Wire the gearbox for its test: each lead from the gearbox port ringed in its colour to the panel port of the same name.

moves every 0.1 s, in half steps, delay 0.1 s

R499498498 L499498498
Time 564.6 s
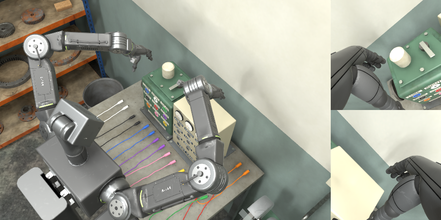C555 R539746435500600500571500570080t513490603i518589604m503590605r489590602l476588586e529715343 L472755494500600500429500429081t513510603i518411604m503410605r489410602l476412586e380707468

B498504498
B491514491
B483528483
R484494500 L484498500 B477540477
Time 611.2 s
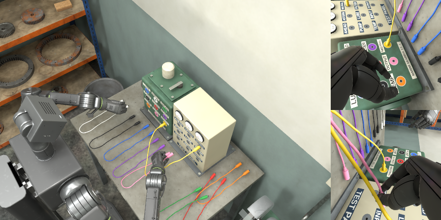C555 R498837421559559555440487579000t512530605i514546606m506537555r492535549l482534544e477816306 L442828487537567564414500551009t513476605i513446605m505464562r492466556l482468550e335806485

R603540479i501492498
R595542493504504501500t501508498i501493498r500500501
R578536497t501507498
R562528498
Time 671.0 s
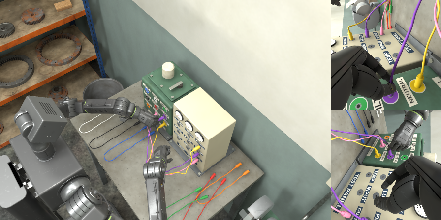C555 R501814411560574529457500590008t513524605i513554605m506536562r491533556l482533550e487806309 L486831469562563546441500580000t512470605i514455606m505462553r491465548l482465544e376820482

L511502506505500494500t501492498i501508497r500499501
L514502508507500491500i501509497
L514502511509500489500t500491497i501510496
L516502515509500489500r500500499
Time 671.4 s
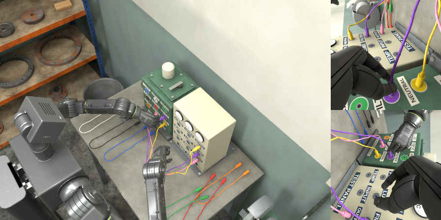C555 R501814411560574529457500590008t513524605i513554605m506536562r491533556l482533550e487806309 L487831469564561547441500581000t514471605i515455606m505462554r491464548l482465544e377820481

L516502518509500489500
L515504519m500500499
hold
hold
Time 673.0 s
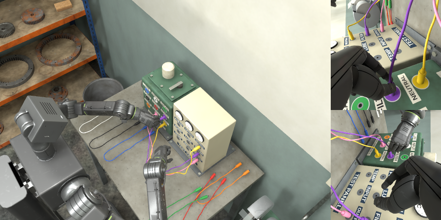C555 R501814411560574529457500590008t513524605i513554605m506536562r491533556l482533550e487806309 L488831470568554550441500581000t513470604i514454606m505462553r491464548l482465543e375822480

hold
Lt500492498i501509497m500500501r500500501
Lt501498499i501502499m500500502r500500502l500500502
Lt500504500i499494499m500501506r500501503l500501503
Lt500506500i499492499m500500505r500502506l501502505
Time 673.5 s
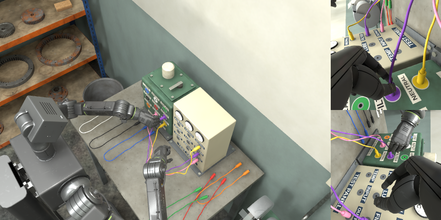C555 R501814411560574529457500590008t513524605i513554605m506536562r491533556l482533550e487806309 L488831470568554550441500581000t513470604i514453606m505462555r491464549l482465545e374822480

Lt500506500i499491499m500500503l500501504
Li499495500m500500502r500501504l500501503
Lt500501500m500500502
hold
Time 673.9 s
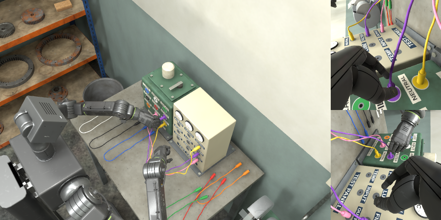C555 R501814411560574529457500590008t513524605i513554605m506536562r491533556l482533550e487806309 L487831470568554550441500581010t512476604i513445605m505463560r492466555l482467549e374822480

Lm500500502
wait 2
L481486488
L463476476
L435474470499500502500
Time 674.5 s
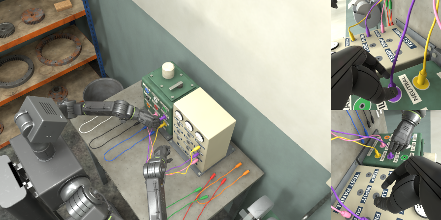C555 R501814411560574529457500590008t513524605i513554605m506536562r491533556l482533550e487806309 L486830469568554550441500581010t512476604i513445605m506463562r492467555l482468550e374822480

L413486475
L401518497498502503500
L398552517496502505500
L400578534495502506500
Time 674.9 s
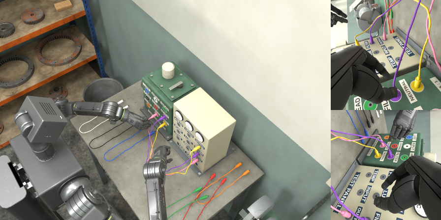C555 R501814411560574529457500590008t513524605i513554605m506536562r491533556l482533550e487806309 L473829466567555549441500581010t512476604i513445605m506463562r492467555l482468550e364821481

L404590542495502506500
L414596539495502506500
L429600536496502505500
L455602528
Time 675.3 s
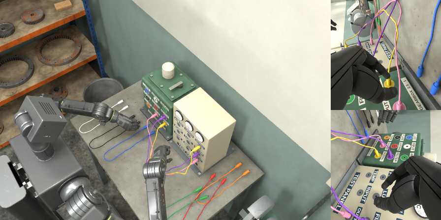C555 R501814411560574529457500590008t513524605i513554605m506536562r491533556l482533550e487806309 L458844472566559547442500582010t512476604i513445605m506463562r492467555l482468550e346815483

L483598522
L514580518e525520494
L538554520e547522498
L552528521e558516504
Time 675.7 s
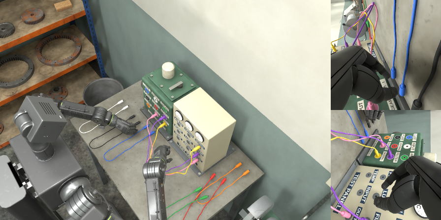C555 R501814411560574529457500590008t513524605i513554605m506536562r491533556l482533550e487806310 L456859476566560546442500582010t512476604i513445605m506463562r492467555l482468550e342815483

L554510522e557510509
L539502515e541506506
Le523502503
hold
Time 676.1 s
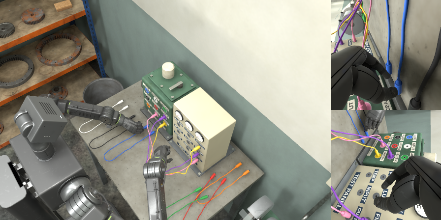C555 R501814411560574529457500590008t513524605i513554605m506536562r491533556l482533550e487806309 L464862480566560546442500582010t512476604i513445605m506463562r492467555l482468550e351817484

hold
hold
hold
L502512501499502502500
L505524504499504502500
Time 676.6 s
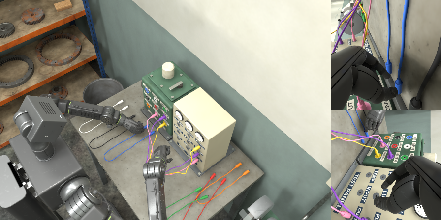C555 R501814411560574529457500590008t513524605i513554605m506536562r491533556l482533550e487806309 L465862480566560546442500582010t512476604i513445605m506463562r492467555l482468550e352817484

L505524504
L502518501
hold
hold
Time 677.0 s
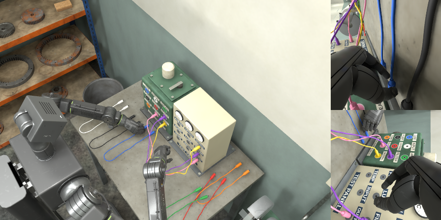C555 R501814411560574529457500590008t513524605i513554605m506536562r491533556l482533550e487806309 L465865480566560545444500583010t512476604i513445605m506463562r492467555l482468550e354816485

hold
Lt500497500i500502500
Lt500495500i500504500
Lt500495500i500505500
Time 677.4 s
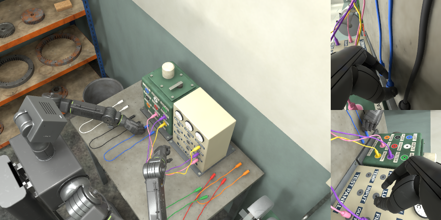C555 R501814411560574529457500590008t513524605i513554605m506536562r491533556l482533550e487806309 L465866480566560545444500583008t512475605i513446605m506463562r492467555l482468550e354816485

Lt500495500i500505500
Lt500495500i501505500
Lt500495500i501505500
Lt500499500i500502500
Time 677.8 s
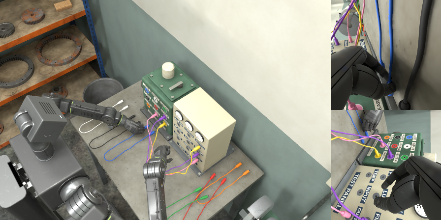C555 R501814411560574529457500590008t513524605i513554605m506536562r491533556l482533550e487806309 L465866480566560545444500583000t513469605i513451606m506463562r492467555l482468550e354816485

Lt501495498i501506498r500500499
Lt501492496i501509496m500500497r500500497l501499498
Li501508497
L497496498t501490497i501508497
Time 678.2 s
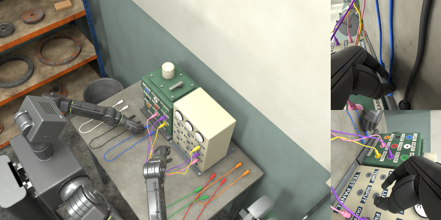C555 R501814411560574529457500590008t513524605i513554605m506536562r491533556l482533550e487806309 L465866480566561545444500583000t513469604i513453605m506463560r492466554l482467549e354816485

L488484493t501491498m500500497r500500498l500500498
L477474487t501494499i501506499r500500498
L457474477t501495499i501505499m500500497l500500498
L439478470m500500499r500499499l500499499
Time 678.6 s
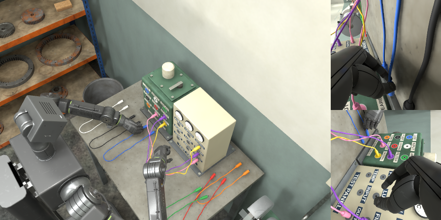C555 R501814411560574529457500590008t513524605i513554605m506536562r491533556l482533550e487806309 L463864479566561545444500583000t513468605i513452606m506463557r492467551l482467546e352816485

L430472463
L430460463
L445448470t501494498i501506498
L463444476t501493498i501507498
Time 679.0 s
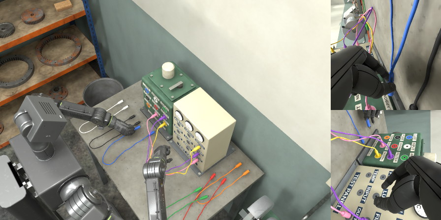C555 R501814411560574529457500590008t513524605i513554605m506536562r491533556l482533550e487806309 L452859474566561545444500583000t513469605i514452606m506463556r492466550l482466546e342814483

L480456487t501491497i501508497m500500499r500499499
Li501509497l500500499
L497490498m500500498r500499498
Ll500500499
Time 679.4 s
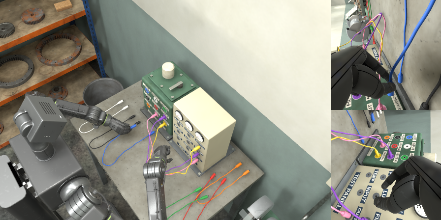C555 R501814411560574529457500590008t513524605i513554605m506536562r491533556l482533550e487806309 L449852472566561545444500583000t513468605i514453606m506463555r492465550l482466545e336811483

hold
hold
L501478508
L502454520e502480517
L507422536499498502500
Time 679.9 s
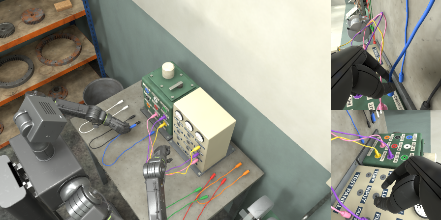C555 R501814411560574529457500590008t513524605i513554605m506536562r491533556l482533550e487806309 L449851473566561545444500583000t513468605i513453606m506463554r492465548l482466544e336810483

L509398547499496502500
L511382554499496502500
L511374557499496502500
L511372557
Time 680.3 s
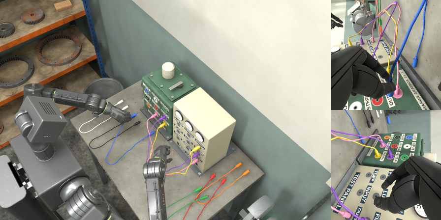C555 R501814411560574529457500590008t513524605i513554605m506536562r491533556l482533550e487807310 L451835480564562545442500582000t513468605i513453606m506463554r492465548l482466544e337803489

L514378557499498502500
L528402552499498502500
L542430543
L551464532
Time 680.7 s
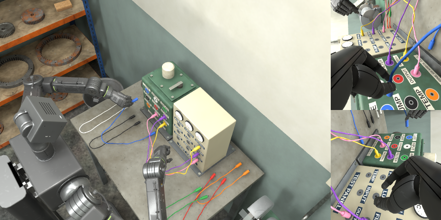C555 R501814411561574529457500590008t513524605i513554605m506536562r491533556l482533550e487806310 L454816490563563546441500581000t513468605i513453606m506463554r492465548l482466544e340794494

L550486521500498500500t501491497m500500499r500499499l500499499
L534498511
Lt501492497i502508497
Lt500493498i501507498r500501500
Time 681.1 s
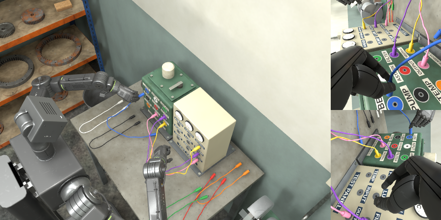C555 R501814411560574529457500590008t513524605i513554605m506536562r491533556l482533550e487806310 L462814494562563546441500581000t513468604i513453606m506463554r492464548l481465543e349797495

Lt501495498i501505498m500500502r500501501l501501501
Lr500501502l501501502
Lm500500503
Lr500500502
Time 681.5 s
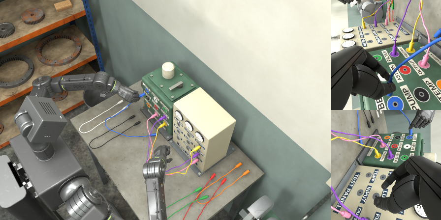C555 R501814411560574529457500590008t513524605i513554605m506536562r491533556l482533550e487806309 L462814494562563546441500580000t513469604i514452606m506463555r492465549l482466545e350798495

L499502504
L501506518
L500510526
L499510524
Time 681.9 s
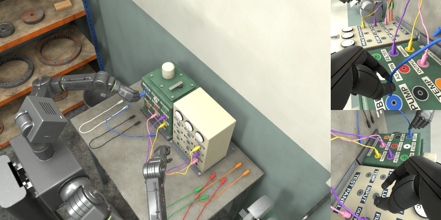C555 R501814411560574529457500590008t513524605i513554605m506536562r491533556l482533550e487806309 L462814495562563546441500580000t513469604i514452605m506463557r492465551l482466545e350798495

L498508516
L498504509
L502500504
L503498502
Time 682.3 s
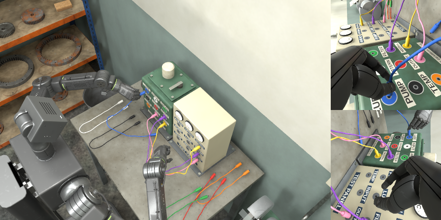C555 R501814411560574529457500590008t513524605i513554605m506536562r491533556l482533550e487806309 L463816498562563546441500580000t513469604i514452605m506463557r492465551l482466545e350798495

L503498502
L505498504
L505498504
L506498502
